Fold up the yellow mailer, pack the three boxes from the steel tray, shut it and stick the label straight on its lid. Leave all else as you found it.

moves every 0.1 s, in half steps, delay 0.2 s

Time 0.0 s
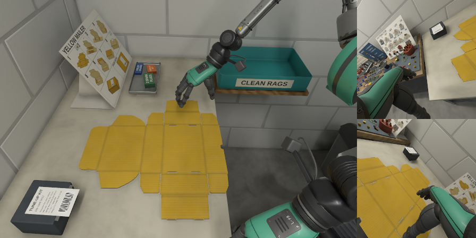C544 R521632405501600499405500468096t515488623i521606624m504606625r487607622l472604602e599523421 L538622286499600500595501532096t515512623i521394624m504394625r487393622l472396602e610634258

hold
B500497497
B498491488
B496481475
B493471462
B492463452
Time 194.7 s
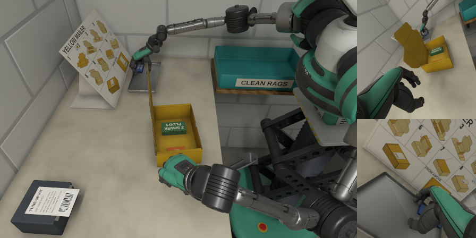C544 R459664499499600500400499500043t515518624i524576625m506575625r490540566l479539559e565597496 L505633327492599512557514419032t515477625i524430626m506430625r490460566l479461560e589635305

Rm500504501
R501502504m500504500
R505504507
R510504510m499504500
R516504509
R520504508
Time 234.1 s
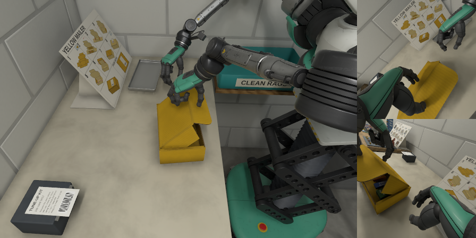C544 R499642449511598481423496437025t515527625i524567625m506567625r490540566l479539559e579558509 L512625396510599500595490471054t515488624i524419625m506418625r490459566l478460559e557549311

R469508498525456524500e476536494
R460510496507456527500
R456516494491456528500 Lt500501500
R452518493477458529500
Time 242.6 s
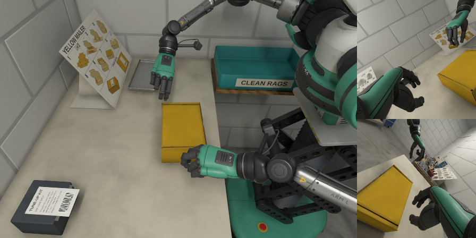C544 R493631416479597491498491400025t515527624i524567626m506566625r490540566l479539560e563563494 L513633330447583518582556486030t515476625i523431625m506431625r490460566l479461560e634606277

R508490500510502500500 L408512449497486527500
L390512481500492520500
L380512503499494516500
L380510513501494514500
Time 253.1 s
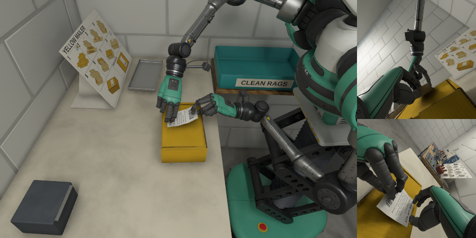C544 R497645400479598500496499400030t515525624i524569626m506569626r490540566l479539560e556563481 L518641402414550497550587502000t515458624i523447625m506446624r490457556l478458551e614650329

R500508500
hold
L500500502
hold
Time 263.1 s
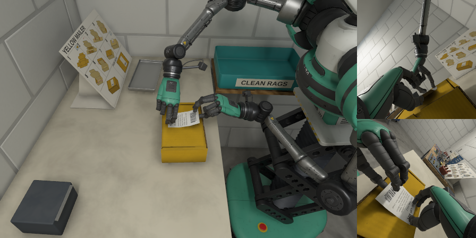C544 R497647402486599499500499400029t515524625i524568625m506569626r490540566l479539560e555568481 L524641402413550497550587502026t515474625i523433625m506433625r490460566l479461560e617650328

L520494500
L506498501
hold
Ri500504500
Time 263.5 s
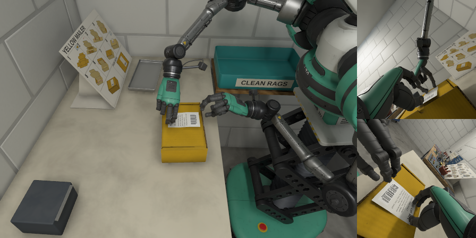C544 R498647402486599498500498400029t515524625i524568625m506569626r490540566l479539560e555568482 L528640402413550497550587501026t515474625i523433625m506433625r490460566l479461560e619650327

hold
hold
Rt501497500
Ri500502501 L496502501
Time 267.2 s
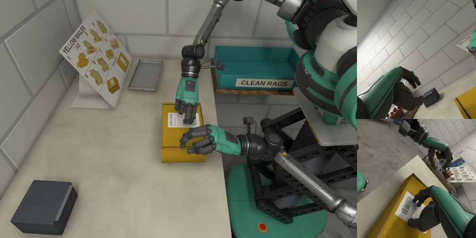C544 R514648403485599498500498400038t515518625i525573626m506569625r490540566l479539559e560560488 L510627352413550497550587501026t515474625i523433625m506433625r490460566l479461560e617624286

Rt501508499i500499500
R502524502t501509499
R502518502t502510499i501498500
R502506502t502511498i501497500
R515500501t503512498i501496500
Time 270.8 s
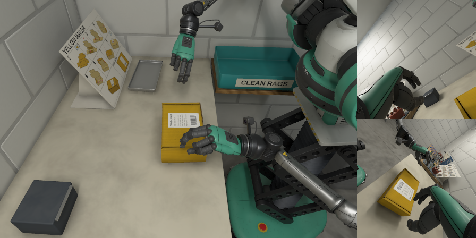C544 R508623431479598500495499400050t516514624i524579625m506579625r490540566l479539559e578554507 L510628352413550497550587501026t515474625i523433625m506433625r490460566l479461560e617624286

hold
hold
hold
hold
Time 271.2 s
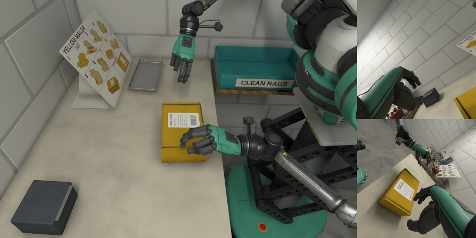C544 R508623431479598500495499400050t516514624i524579625m506579625r490540566l479539559e578554507 L510628352413550497550587501026t515474625i523433625m506433625r490460566l479461560e617624286

hold
hold
hold
hold
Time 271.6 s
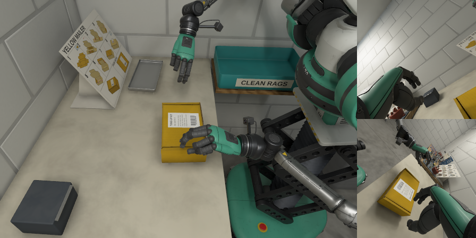C544 R508623431479598500495499400050t516514624i524579625m506579625r490540566l479539559e578554507 L510628352413550497550587501026t515474625i523433625m506433625r490460566l479461560e617624286

done
